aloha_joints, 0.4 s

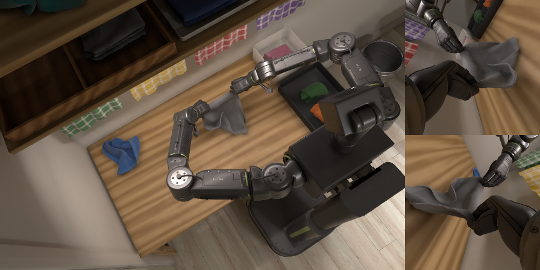R joints 83 24 -101 95 66 -35 -8, 538 47 983, 36 -1 -93, 11 99 3, 0, tips 14 40 100, 13 54 106, 3 50 105, -11 45 102, -23 46 92. L joints 82 63 -100 97 113 -37 -74, 539 241 984, 35 1 -94, -9 100 -2, 3, tips 14 -35 103, 17 -50 105, 4 -51 106, -10 -45 103, -23 -45 92. Torso joints 803. Base. Camera -59 452 2288, 36 -11 -93, -52 -85 -10
[1.438, 1.107, -1.743, 1.696, 1.974, -0.654, -1.294, 0.03, 0.014, -0.035, 0.103, 0.017, -0.050, 0.105, 0.004, -0.051, 0.106, -0.010, -0.045, 0.103, -0.023, -0.045, 0.092, 1.446, 0.422, -1.761, 1.655, 1.153, -0.617, -0.148, 0.00, 0.014, 0.040, 0.100, 0.013, 0.054, 0.106, 0.003, 0.050, 0.105, -0.011, 0.045, 0.102, -0.023, 0.046, 0.092, 0.803, 0.000, 0.000, 0.000]

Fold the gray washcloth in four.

[1.561, 1.087, -1.775, 1.871, 1.660, -0.546, -0.987, 0.00, 0.014, -0.045, 0.099, 0.017, -0.042, 0.102, 0.003, -0.046, 0.103, -0.010, -0.044, 0.103, -0.023, -0.045, 0.092, 1.527, 0.591, -1.736, 1.838, 1.026, -0.652, -0.147, 0.00, 0.016, 0.059, 0.089, 0.016, 0.032, 0.097, 0.004, 0.042, 0.101, -0.011, 0.045, 0.102, -0.023, 0.046, 0.092, 0.803, 0.000, 0.000, 0.000]
